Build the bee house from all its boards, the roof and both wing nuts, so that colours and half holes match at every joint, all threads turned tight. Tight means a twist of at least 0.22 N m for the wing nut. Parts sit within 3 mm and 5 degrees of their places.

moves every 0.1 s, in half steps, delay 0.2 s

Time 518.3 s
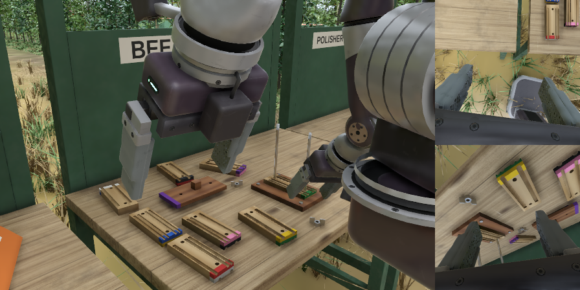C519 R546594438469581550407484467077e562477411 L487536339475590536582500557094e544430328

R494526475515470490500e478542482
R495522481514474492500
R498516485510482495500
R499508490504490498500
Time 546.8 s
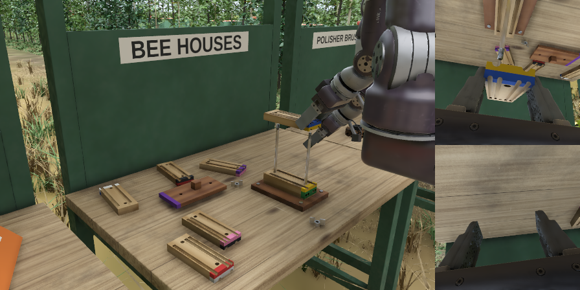C519 R578605559448576538441500419076e612492529 L557567489456576547426499432057e581456444

hold
hold
L500504496
L501510494
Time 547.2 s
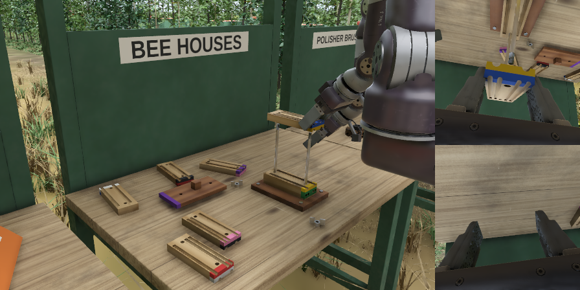C519 R578605559448576538441500419076e612492529 L559568490457576548426500433057e582457445

L501510494500500500500
L501510494
L499508497
L497504501
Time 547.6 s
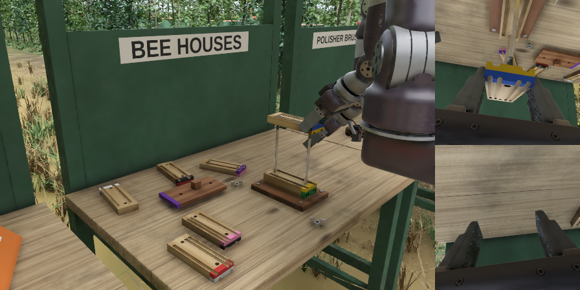C519 R578605559448576538441500419076e612492529 L559570490456576548426500433057e582459447

L495502501
L495502501
L497504498
L497506498
